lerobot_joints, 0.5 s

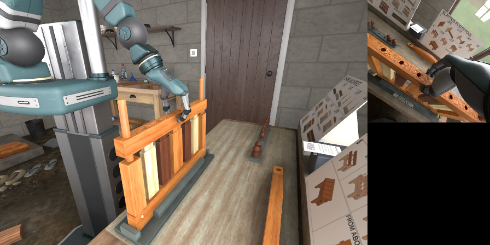R joints -96 23 126 1 18, -12 475 1040, -17 -10 -98, 15 98 -13, 24, tips 16 27 124, 21 66 126, 4 67 125. Torso joints 756. Base. Camera 448 673 1199, -88 -33 -34, -34 94 -2
{"j1.pos": -95.6, "j2.pos": 22.7, "j3.pos": 125.7, "j4.pos": 0.9, "j5.pos": 17.8, "grip.pos": 25, "thumb_x.pos": 15.7, "thumb_y.pos": 27.1, "thumb_z.pos": 124.2, "index_x.pos": 20.9, "index_y.pos": 66.1, "index_z.pos": 125.6, "middle_x.pos": 4.4, "middle_y.pos": 66.7, "middle_z.pos": 124.8, "t1.pos": 756.4, "forward.pos": 0.0, "left.pos": 0.0, "turn_left.pos": 0.0}

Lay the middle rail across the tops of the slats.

{"j1.pos": -95.7, "j2.pos": 23.8, "j3.pos": 125.7, "j4.pos": -0.4, "j5.pos": 17.9, "grip.pos": 10, "thumb_x.pos": 17.5, "thumb_y.pos": 45.1, "thumb_z.pos": 119.1, "index_x.pos": 20.1, "index_y.pos": 53.2, "index_z.pos": 121.4, "middle_x.pos": 4.0, "middle_y.pos": 60.4, "middle_z.pos": 123.0, "t1.pos": 756.4, "forward.pos": 0.0, "left.pos": 0.0, "turn_left.pos": 0.0}
